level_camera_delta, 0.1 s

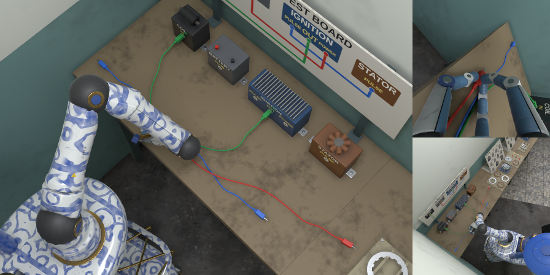R -263 1533 700, -57 57 59, 42 -41 81, 6, tips 0 -14 145, 6 4 142, -8 9 145. Camera 1550, -4 92 38, 100 5 0

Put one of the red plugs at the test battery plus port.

R500492500500500500494t500512494i490494493m515487489
